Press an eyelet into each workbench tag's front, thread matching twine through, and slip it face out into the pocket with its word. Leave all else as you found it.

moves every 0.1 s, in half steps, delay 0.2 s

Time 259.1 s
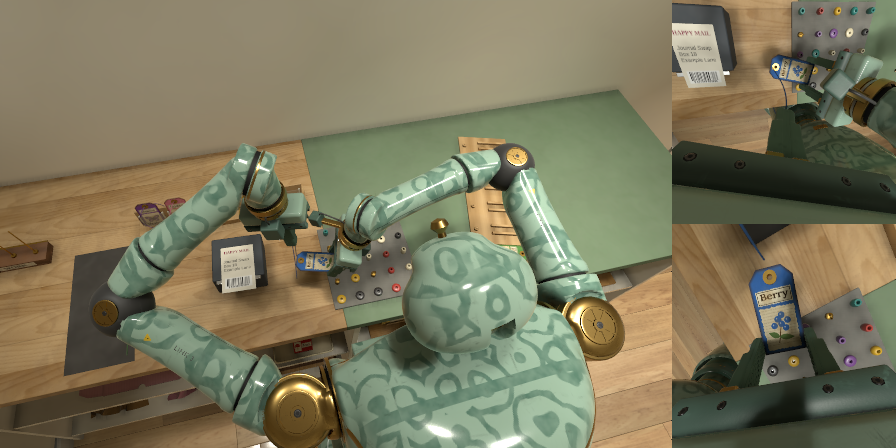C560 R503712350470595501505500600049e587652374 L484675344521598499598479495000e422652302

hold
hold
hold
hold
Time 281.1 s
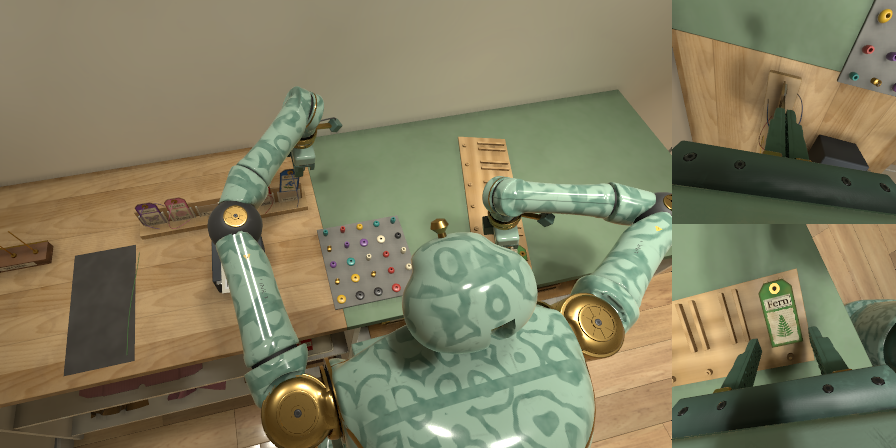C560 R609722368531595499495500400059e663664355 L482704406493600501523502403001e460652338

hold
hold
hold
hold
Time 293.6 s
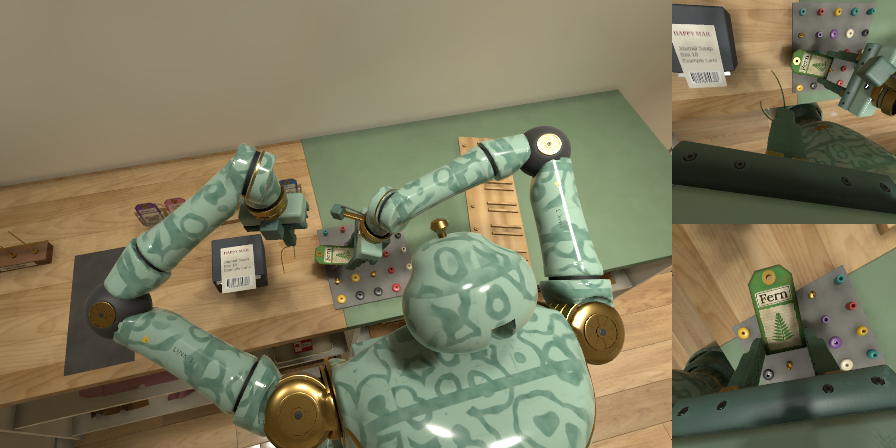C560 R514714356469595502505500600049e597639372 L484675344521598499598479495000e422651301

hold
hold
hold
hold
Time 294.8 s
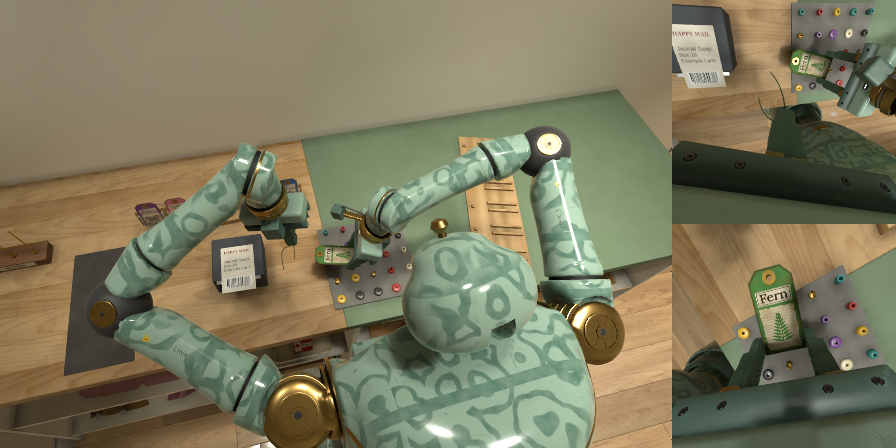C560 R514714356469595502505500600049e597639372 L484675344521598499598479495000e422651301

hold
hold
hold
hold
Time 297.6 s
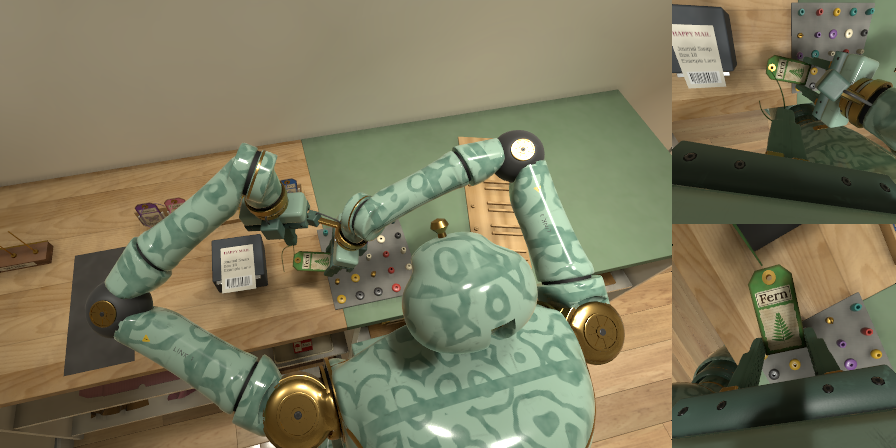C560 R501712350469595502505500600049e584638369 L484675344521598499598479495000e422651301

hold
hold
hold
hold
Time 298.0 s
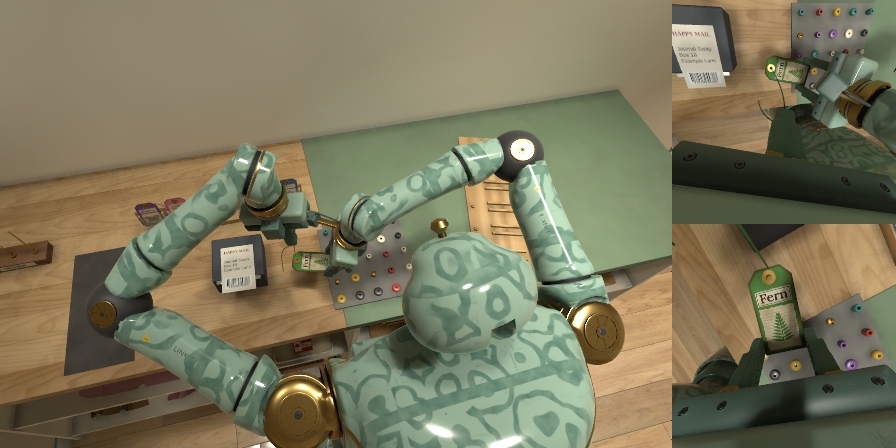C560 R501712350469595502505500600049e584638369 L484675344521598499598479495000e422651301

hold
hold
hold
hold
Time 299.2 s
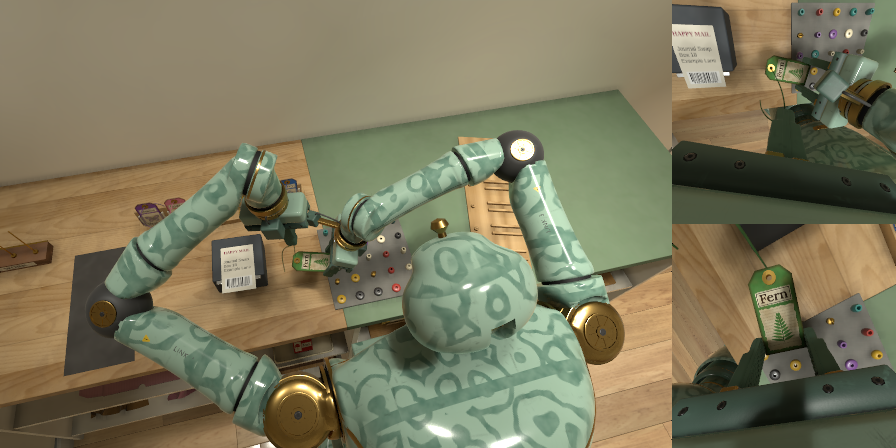C560 R501712350469595502505500600049e584638369 L484675344521598499598479495000e422651301

hold
hold
hold
hold
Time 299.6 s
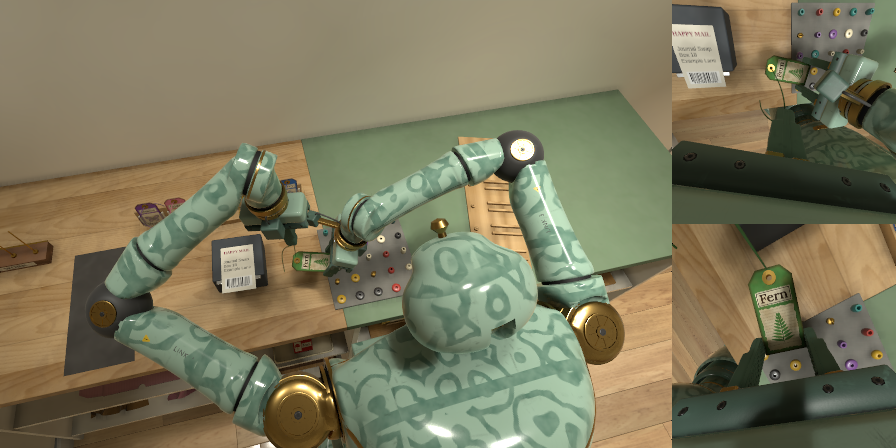C560 R501712350469595502505500600049e584638369 L484675344521598499598479495000e422651301

hold
hold
hold
hold
hold
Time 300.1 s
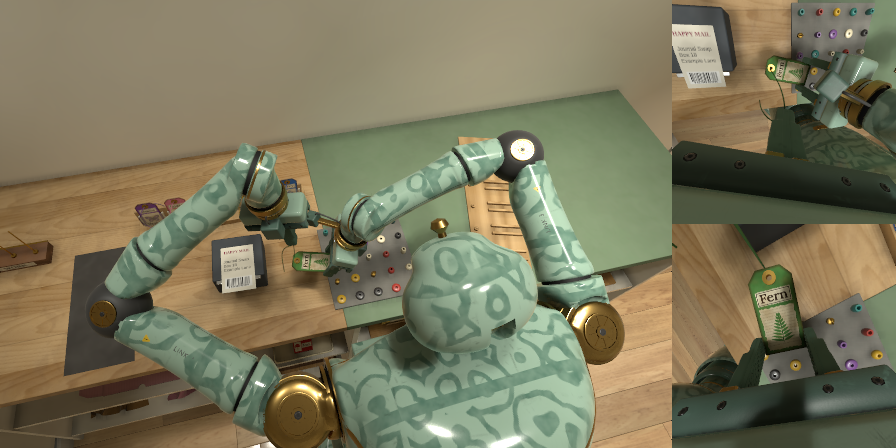C560 R501712350469595502505500600049e584638369 L484675344521598499598479495000e422651301

hold
hold
hold
hold
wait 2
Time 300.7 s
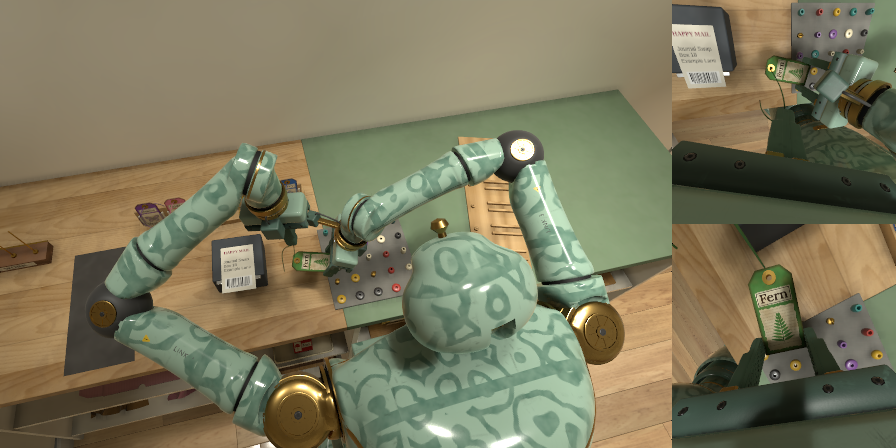C560 R501712350469595502505500600049e584638369 L484675344521598499598479495000e422651301

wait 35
R499496498
R497494499
R497492499
R500492500
R500488500
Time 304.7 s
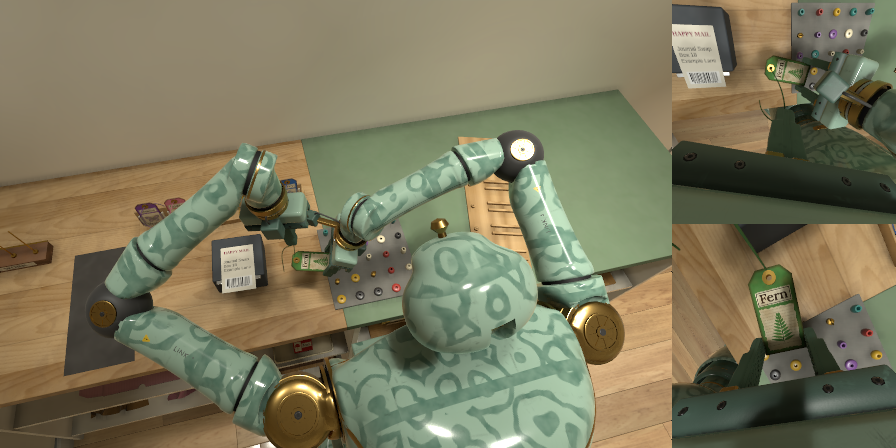C560 R501711350469595501505500600049e584638369 L484675344521598499598479495000e422651301

R499482503
R497478503
R497476503
R497476503
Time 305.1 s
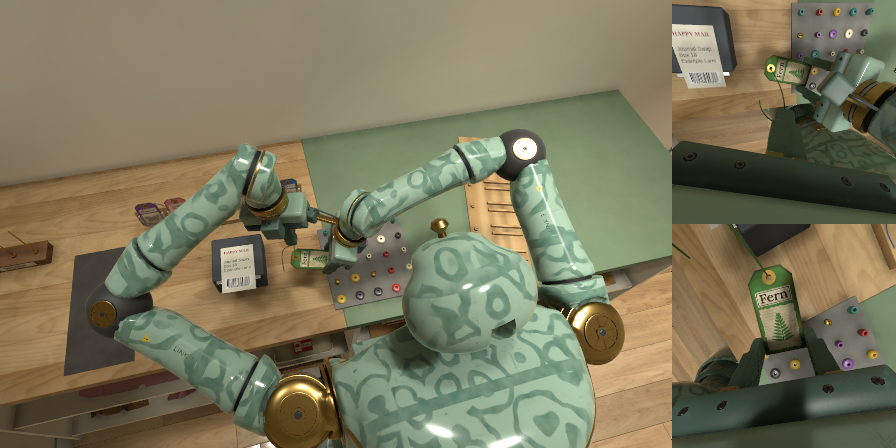C560 R500708351469595502505500600049e585636368 L484675344521598499598479495000e422651301

R497478503 L502500499
R499482503 L502508499499500498500
R498488501 L500518500499500492500
R500494500 L498530501499500486500
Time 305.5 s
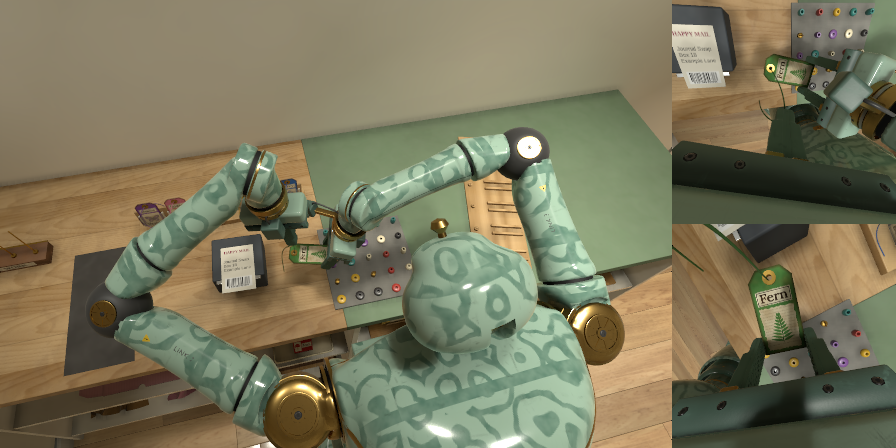C560 R500704352469595501505500600049e585635368 L484675344521598499598479495000e422651301

L498542501499500481500
R500504500500500506500 L498552505499500477500
R500510500500500517500 L497556508501498476500
R498518501501500530500 L497554510500498483500
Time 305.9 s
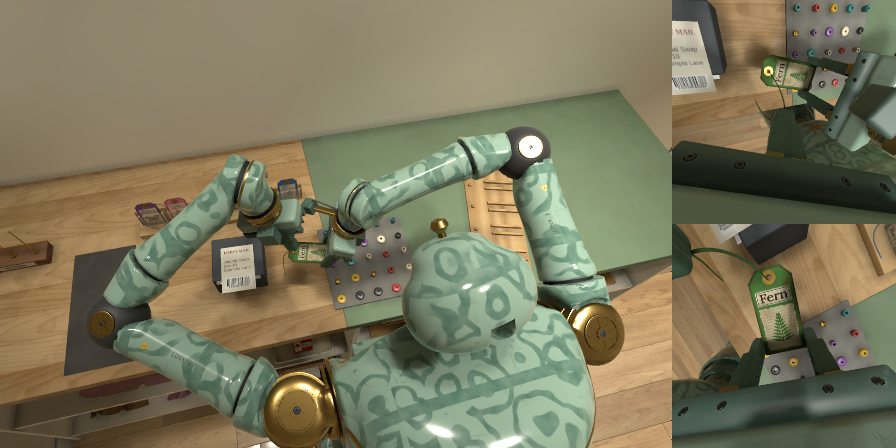C560 R500703352467595502505500600049e586635368 L484684344534594498594466495000e419660297

R496522500502500538500 L497548510501500491500
R495522498500500539500 L499536509
R497518497501500534500e538538519 L499524507
R497510497502500521500 L499510503500500500500
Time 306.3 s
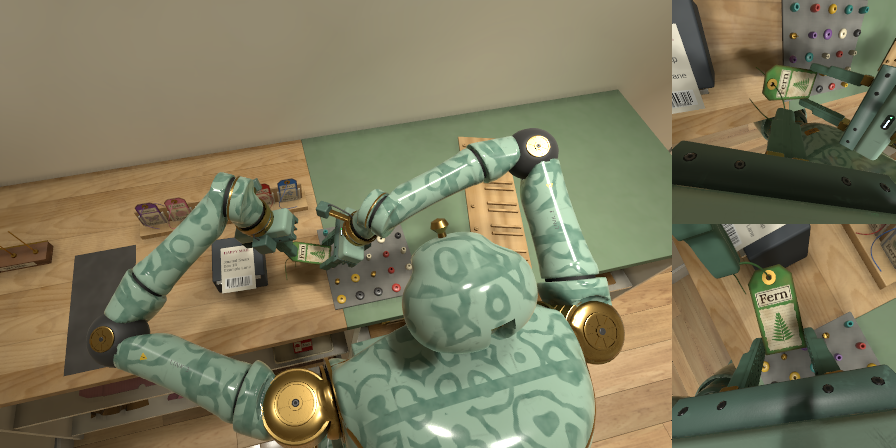C560 R499708352446584503505500600049e594642373 L483695347542591498591458496000e417667293

R499502498 L500502500
hold
hold
hold
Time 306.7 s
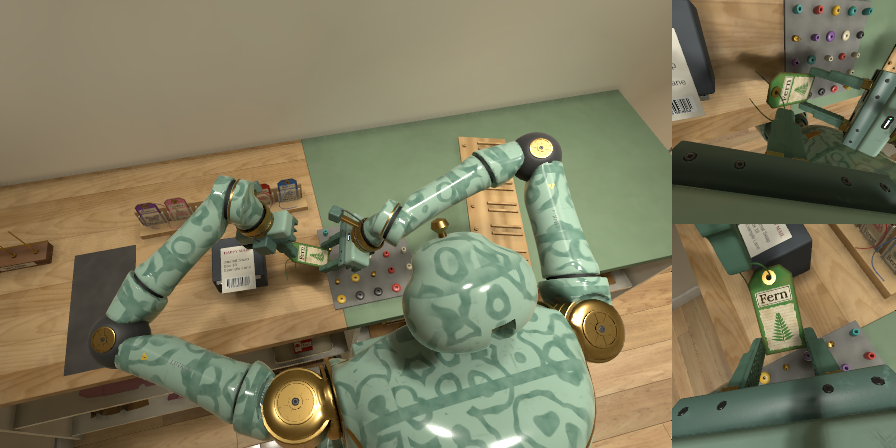C560 R498709352438579503505500600049e597645374 L483696347542591498590458496000e417667293

hold
hold
hold
hold
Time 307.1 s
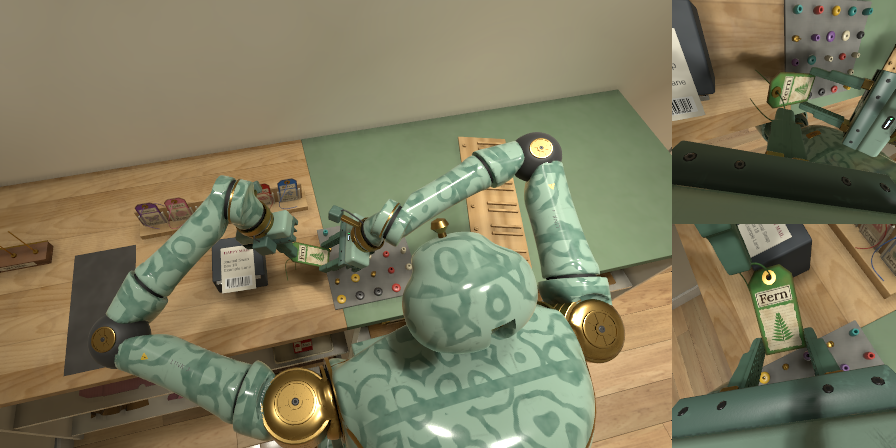C560 R498709352439579503505500600049e597645374 L483696347542591498591458496000e417667293

hold
L500500500500500500526
hold
hold
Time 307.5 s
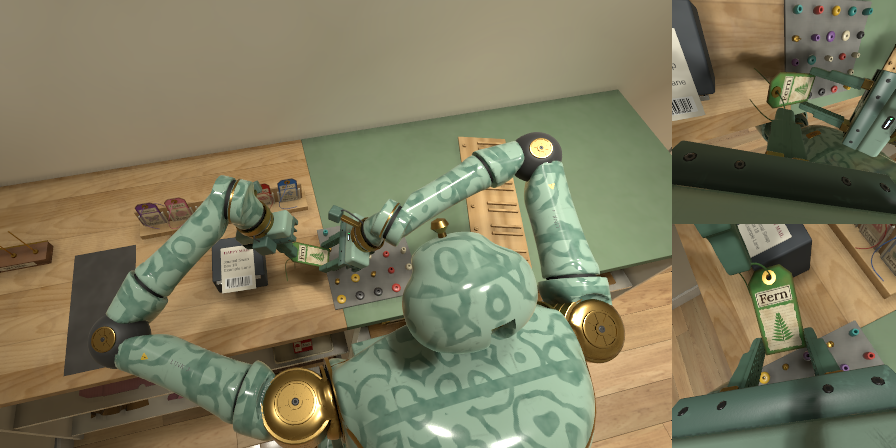C560 R498709352439579503505500600049e597645374 L483696347542591498591458496000e417667293

hold
L501498497
hold
L497494499
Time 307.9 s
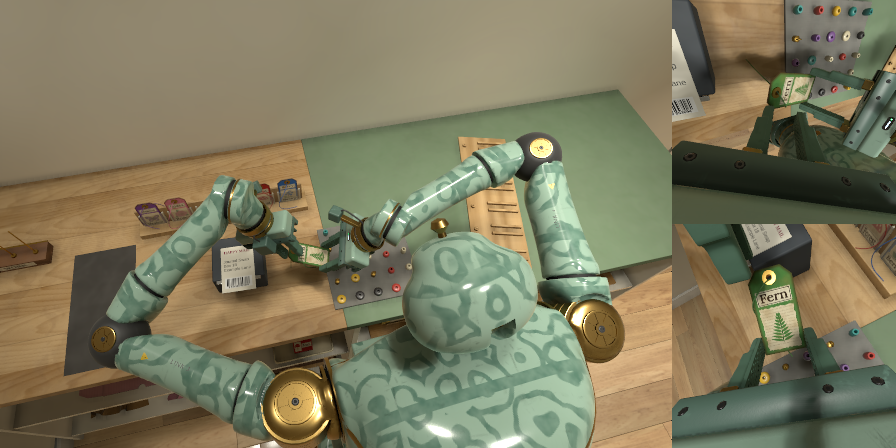C560 R498709352439579503505500600049e597645374 L483696347542591498591458496026e417667293

R499500498500500504500 L489478500
R497502499499500509500 L483466505500500494497
R497502499499500513500 L482476514501500480500
R496502500500500517500 L486496523499500466500
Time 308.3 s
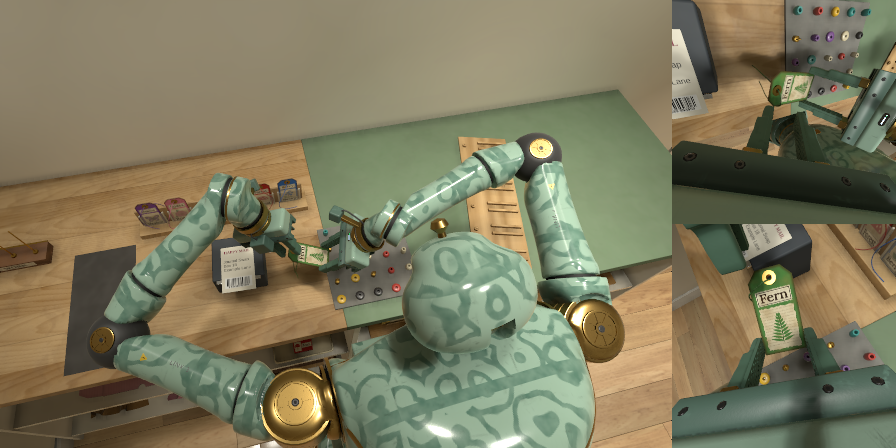C560 R498709352436577503505500600049e598646375 L481692348544590498590456496024e417666293

R494498500502500521500 L489508526499500460500
R493494499502500521500 L491510527498500458500
R496490500501500519500 L491506527499500460500
R496486500500500517500 L491502525498500462497
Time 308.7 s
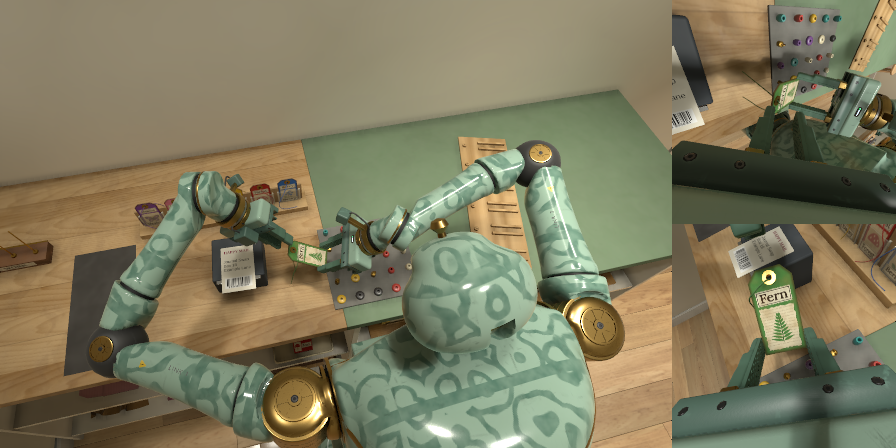C560 R497709352427568504505500600049e602655377 L478693353566575497575434496023e416671290

R496486500501500513500 L493498520499498470500
R497486499499500509500 L499496513501498480500
R499488498 L512502504501500491500
R501492497 L525510499
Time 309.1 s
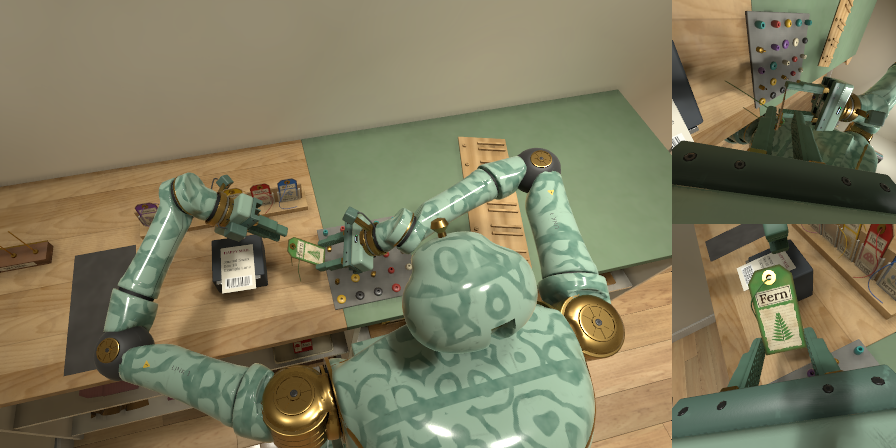C560 R496707352420561504505500600049e605660377 L477693358581559497559419497020e417676290

R502496499 L533516497
L532518498500500500500
R500498500 L523514497
L514510499
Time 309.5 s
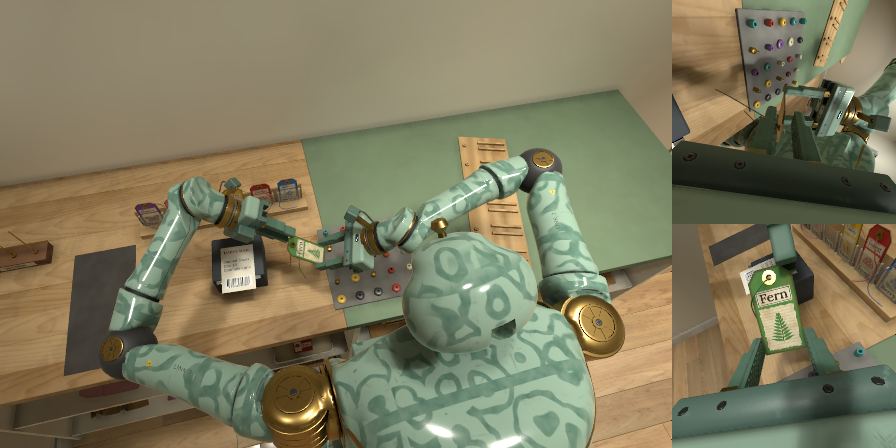C560 R496706352420560504505501600049e605659377 L482695357582558496558418497020e417677291

L508504499
L506502498500500500480
hold
hold
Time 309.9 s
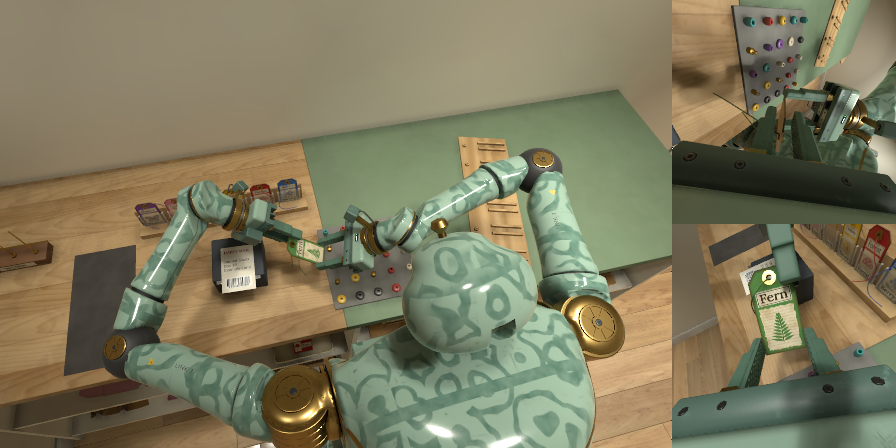C560 R496705352420560504505501600049e605659377 L485697357582558496557418497020e418679292

hold
hold
hold
hold
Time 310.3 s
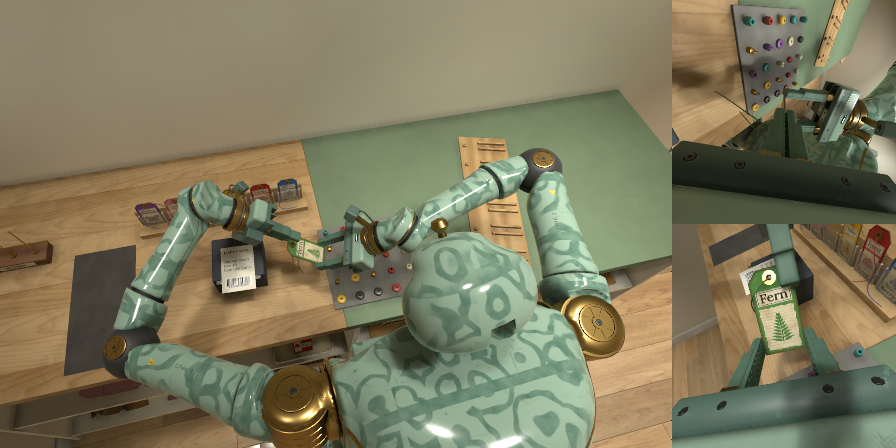C560 R496705352420560504505500600049e605659377 L485697357582557496557418497001e418679291

hold
hold
hold
hold
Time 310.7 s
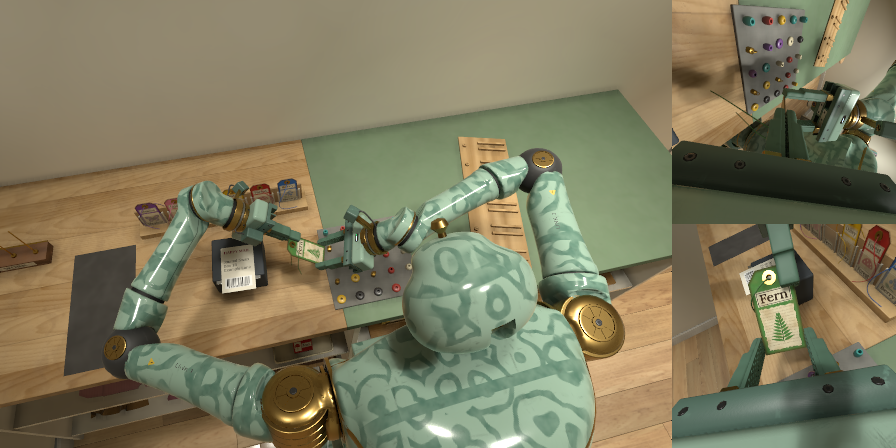C560 R496705352420560504505500600049e605659377 L485697357582557496557418497001e418679291

hold
hold
hold
hold
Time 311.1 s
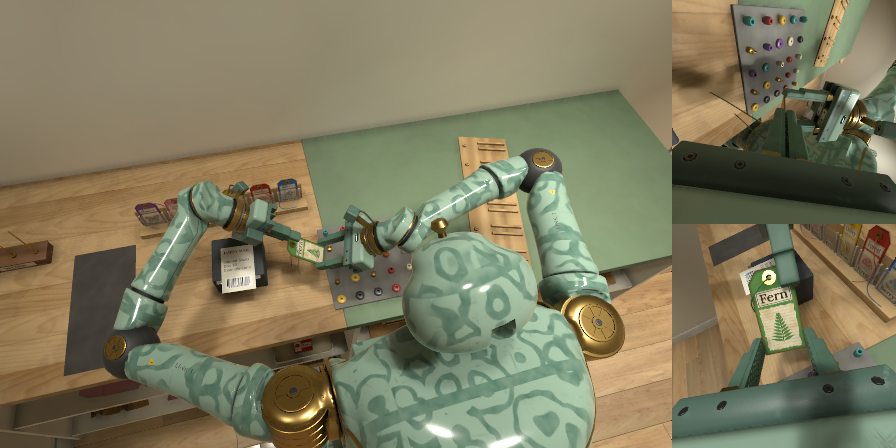C560 R496705352420560504505500600049e605659377 L485697357582557496557418497001e418679291

hold
hold
R501498497500500500519
hold
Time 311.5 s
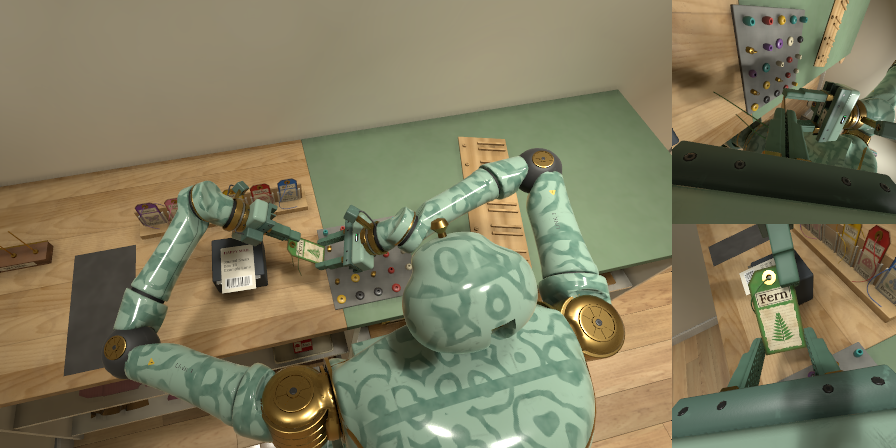C560 R496705352420560504505500600049e605659377 L485697357582557496557418497001e418679291

hold
hold
hold
R506496500
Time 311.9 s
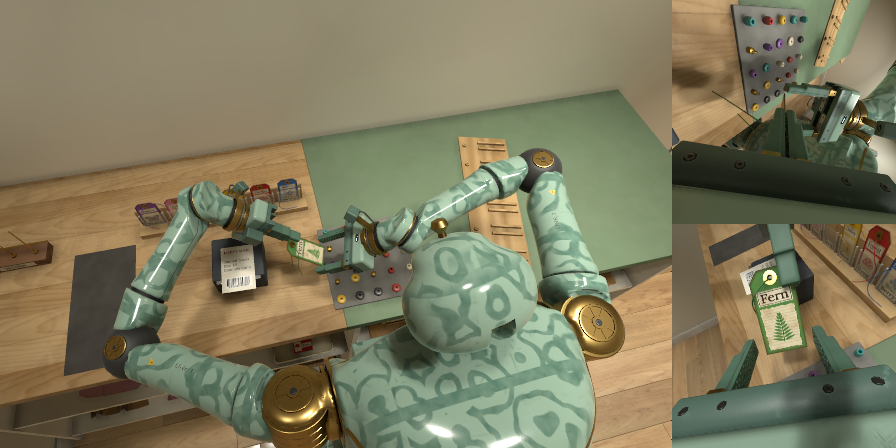C560 R496705352420560504505500600068e605659377 L485698357582557496557418497001e418679291

R517488500
R527478498
R535472497
R538472498 L494490502503504503500
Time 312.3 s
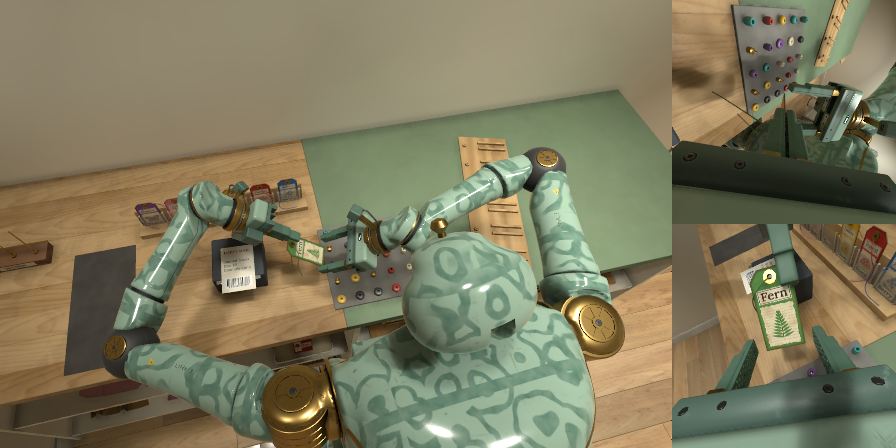C560 R499703352420560504505500600068e609657377 L485697357582557496557418497001e418679291

R534474499 L483476507506512509500
R523482497 L468458513510520515500
L455444518516530519500
R502498499 L443438525520538524500
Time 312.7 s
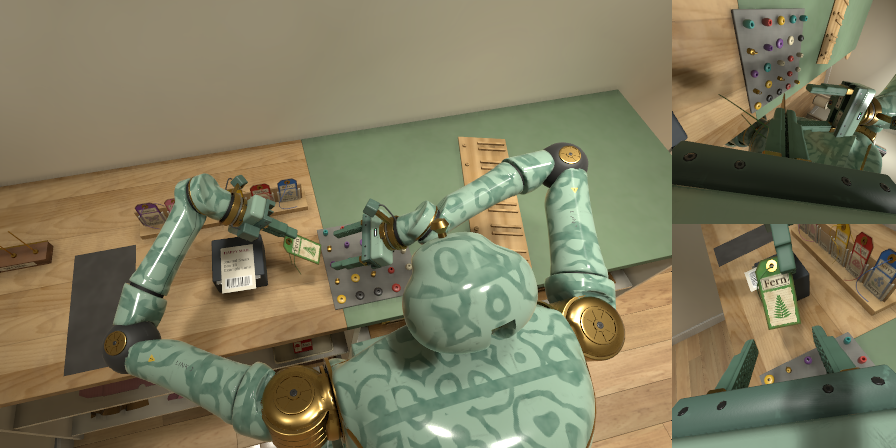C560 R506698352420560504505500600068e616653376 L481693359578562492561422489001e418675295

L436440528524542527500
L432452529525544531500
L430470530525544531500
L429486533525546531500
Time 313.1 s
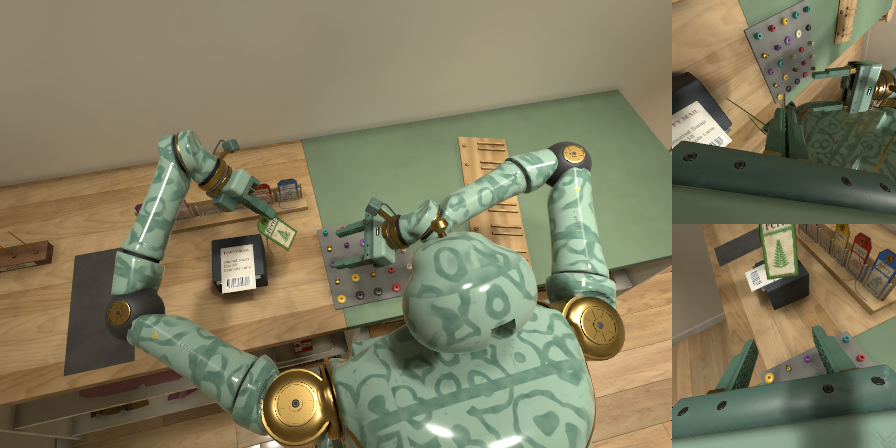C560 R506698352420560504505500600068e616653376 L470682364564575484566435463001e421665303

L429498533525546531500
L428504535526546533500
R501498497 L426508536526546533500
L426512536526544533500
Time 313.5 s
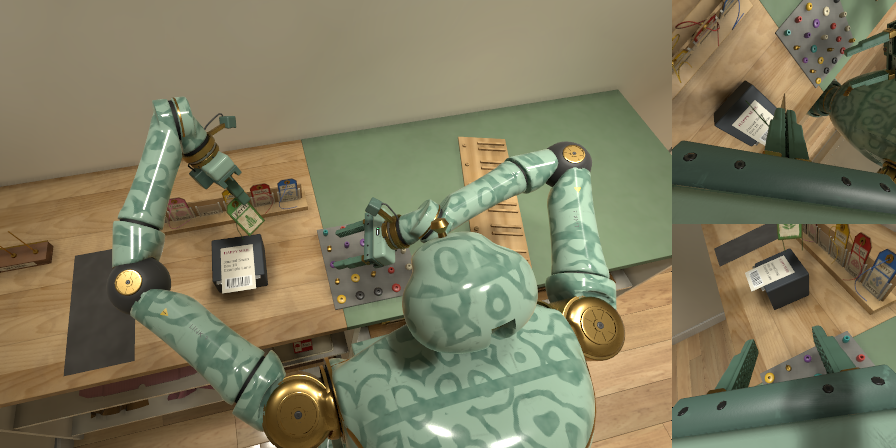C560 R506698352420560504505500600068e616653376 L454680372538591483559462429001e429648311

L428518535526544533500
L432520536523542532500
L440520533521538526500
L452516526517530521500
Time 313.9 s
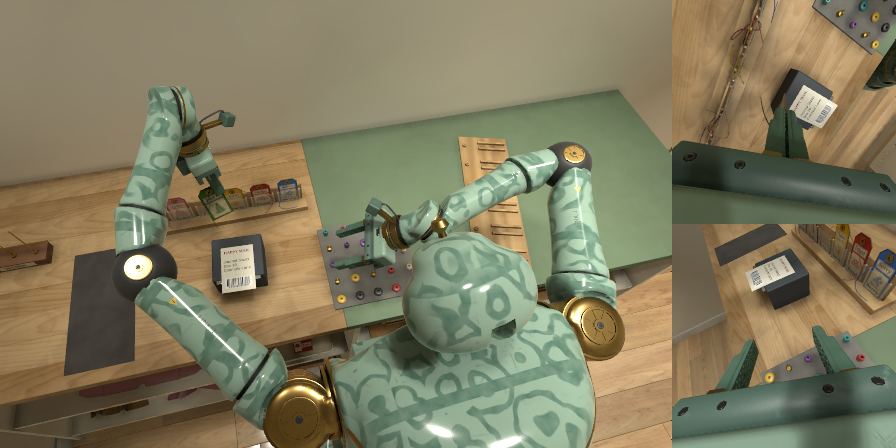C560 R506698351420560504505500600068e616653376 L439683380513599492538487409001e431644313

L464512519513522516500
L480506510508514510500
hold
hold
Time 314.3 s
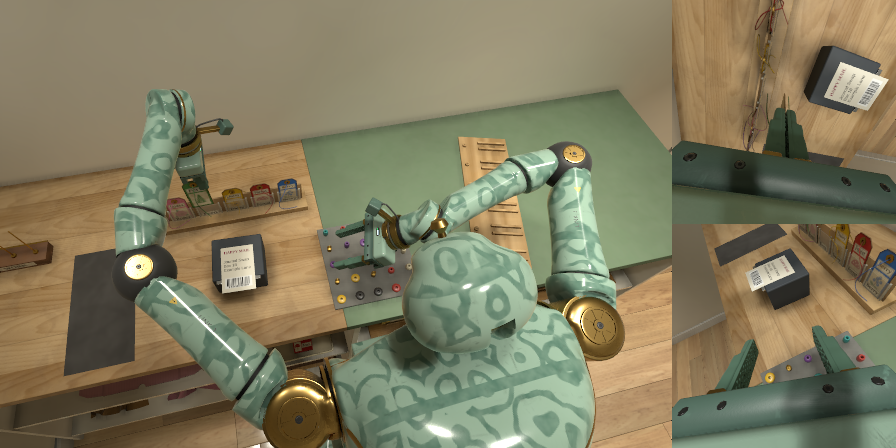C560 R506698351420560504505500600068e616653376 L431686384501600500523500403001e431645313

hold
hold
L500500500
hold
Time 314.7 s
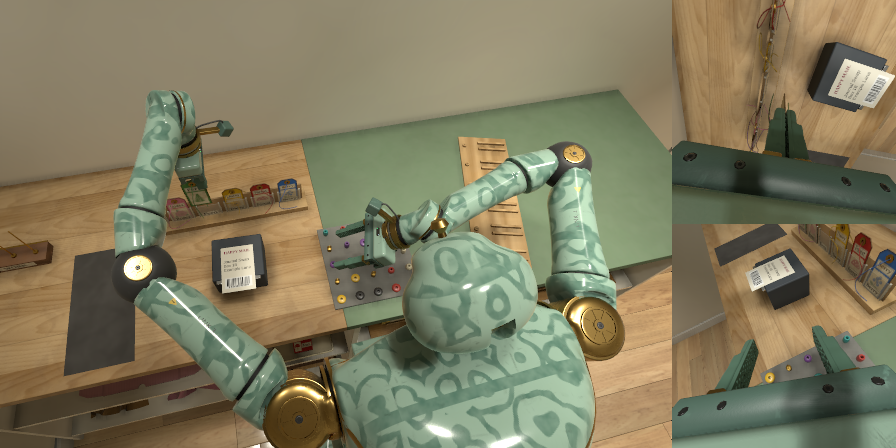C560 R506698351420560504505500600068e616653376 L431686384500600500522500403001e431645313

hold
hold
hold
hold
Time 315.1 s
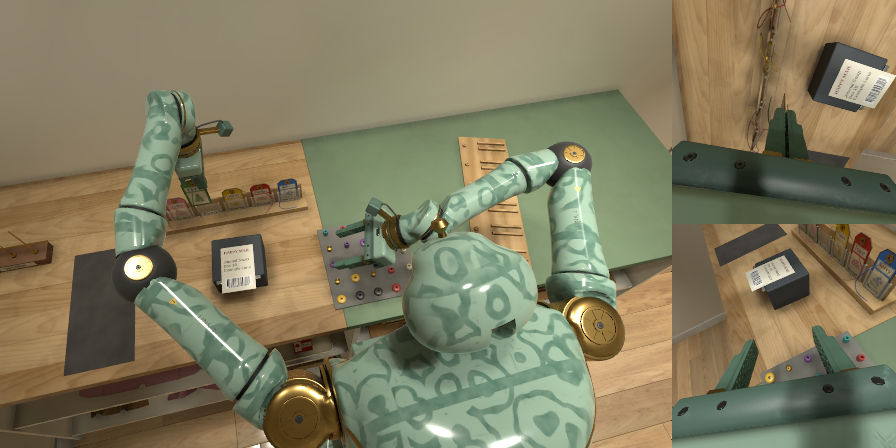C560 R506698351420560504505500600068e616653376 L431686384500600500522500403001e431645313

hold
hold
hold
hold
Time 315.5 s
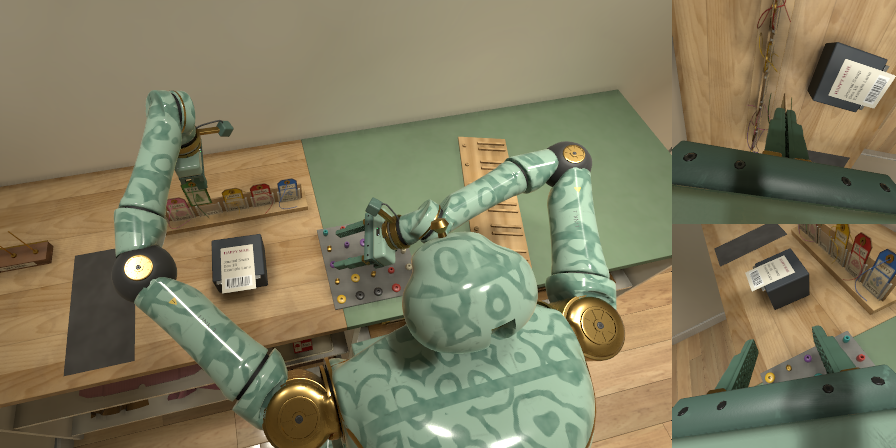C560 R506698351420560504505500600068e616653376 L431686384500600500522500403001e431645313

hold
hold
hold
hold
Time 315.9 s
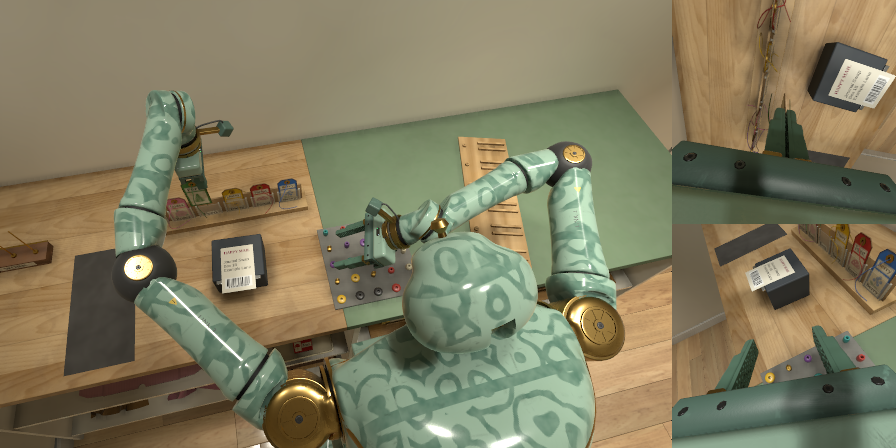C560 R506698351420560504505500600068e616653376 L431686384500600500522500403001e431645313

hold
hold
hold
hold
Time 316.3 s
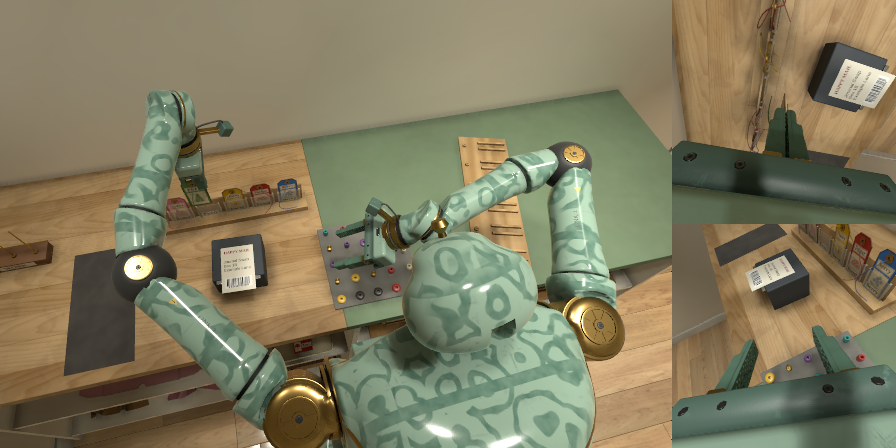C560 R506698351420560504505500600068e616653376 L431686384500600500522500403001e431645313

hold
L499500513501500502500
L496502527500500506500
L498504538501500513500
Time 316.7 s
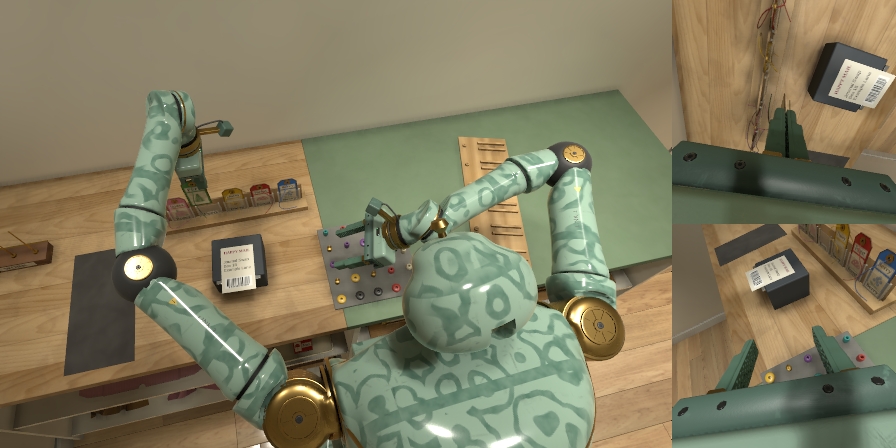C560 R506698351420560504505500600068e616653376 L431686384500600500522500403001e431645313

L500508537500500517500
L502518527500500522500
L506530515501500523500
L510540504501500523500
